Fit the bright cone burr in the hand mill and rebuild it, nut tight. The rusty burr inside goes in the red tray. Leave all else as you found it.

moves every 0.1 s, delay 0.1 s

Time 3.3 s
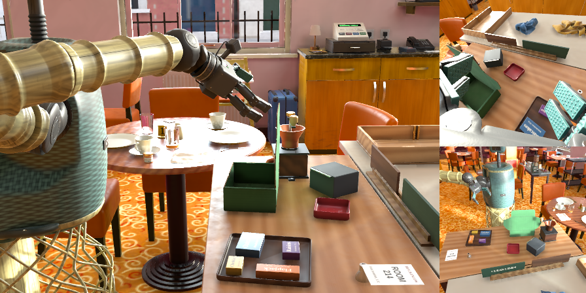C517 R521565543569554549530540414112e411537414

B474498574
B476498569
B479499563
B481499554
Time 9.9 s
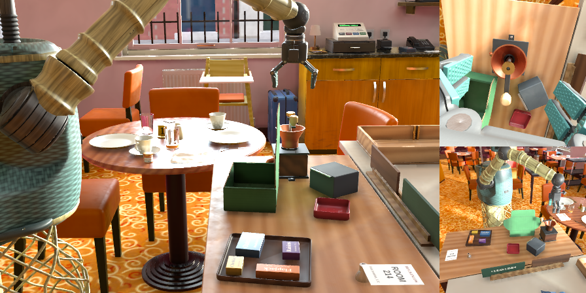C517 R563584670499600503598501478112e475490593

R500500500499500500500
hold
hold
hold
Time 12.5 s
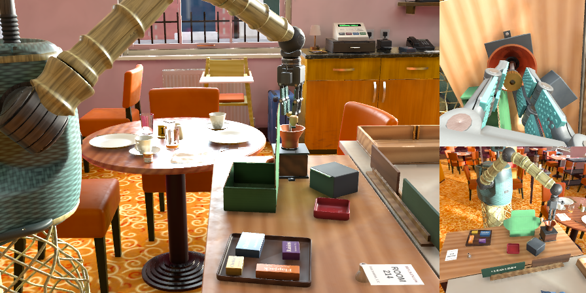C517 R561603669500600500587500450025e475495600

R500499500500487499500
R500499500500474499500e510501486
R500499500500461499500
R500500500499451499500
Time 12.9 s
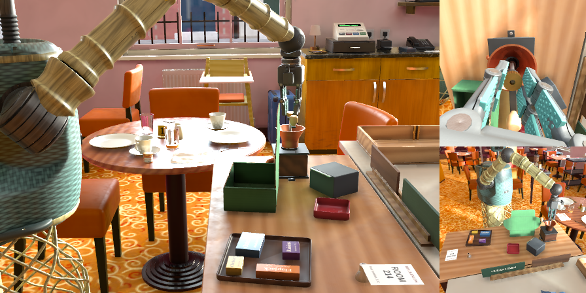C517 R561603669500600500596500474025e477495597

R500500500499446499500e519506477
R500500500499446499500
R501500500499445499500
R501500500499445499500e518510479
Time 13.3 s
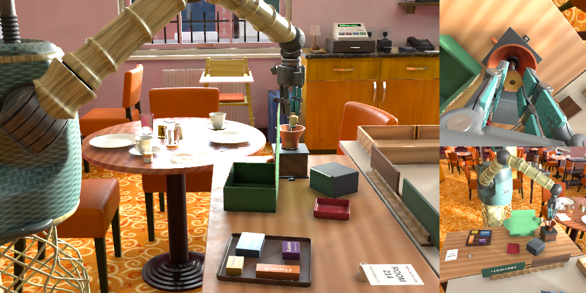C517 R560603669500600500586500551025e484497588

R501500501499446499500
R501500501499446499500e517513481
R501500501499446499500
R501500501499446499500
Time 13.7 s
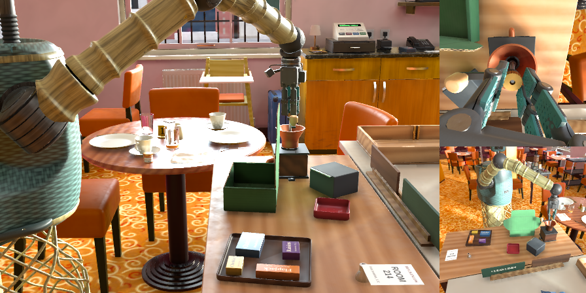C517 R560603669500600500523500597025e492502579

R501500501499446498500e514514486
R501500501499446498500
R501500502499446498500
R501500502499446498500e512515490
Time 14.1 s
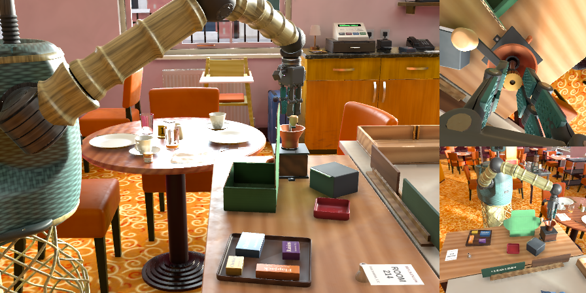C517 R560603669499600501446499584025e498508571

R501500502499446498500
R501500502499446498500e510514492
R500500502499446497500
R500500503499445497500e509513493
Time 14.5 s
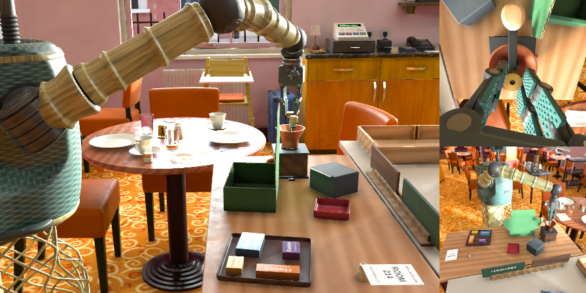C517 R561603668498600501402498520025e503515566

R500500503499445497500
R500500503500445497500e507512493
R499500503500446497500
R499500502501446497500e507512492
